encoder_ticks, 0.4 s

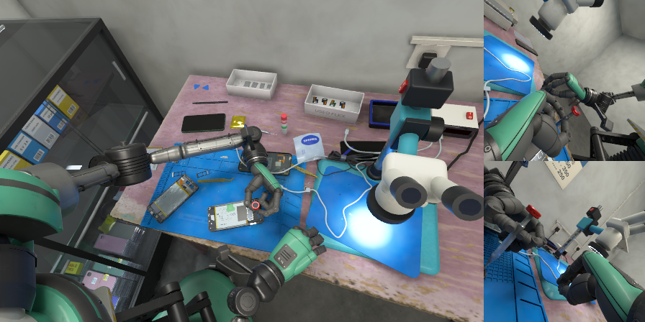R joints 24 21 -61 106 -42 -53 67, 494 46 50, 61 10 -79, 76 24 61, 0, tips 13 40 123, 21 48 125, 4 50 125, -12 51 122, -28 53 109. L joints 39 35 -38 60 127 -96 -20, 409 145 82, -81 -57 -16, -58 81 2, 0, tips 19 -38 106, 19 -54 107, 7 -45 63, -10 -43 56, -22 -41 51. Torso joints 246. Camera 362 -77 694, 13 52 -84, 88 -45 -15
2318,2282,1352,3252,1573,1444,2808,0,13,40,123,21,48,125,4,50,125,-12,51,122,-28,53,109,2487,2443,1613,2732,3493,961,1820,0,19,-38,106,19,-54,107,7,-45,63,-10,-43,56,-22,-41,51,246

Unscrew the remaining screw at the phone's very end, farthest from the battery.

2318,2282,1352,3251,1573,1444,2807,0,15,42,123,22,51,125,4,50,125,-12,51,122,-28,53,109,2403,2503,1641,2837,3543,1093,1839,0,20,-53,97,22,-39,96,7,-45,63,-11,-43,56,-21,-41,52,246
